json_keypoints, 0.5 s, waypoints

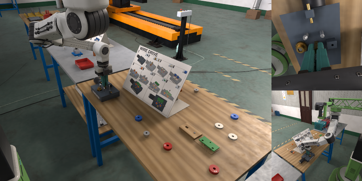R 521 363 76, 0 0 -100, 100 2 0, 8. Base. Camera 94 -662 695, 46 72 -52, 84 -54 0
{"arm": {"points": [521.6, 363.2, 196.0, 507.0, 362.9, 76.1, 535.0, 363.3, 75.9]}, "base": [0.0, 0.0, 0.000]}

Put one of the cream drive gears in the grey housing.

{"arm": {"points": [521.2, 362.9, 198.5, 499.3, 362.5, 78.5, 542.3, 363.2, 78.4]}}
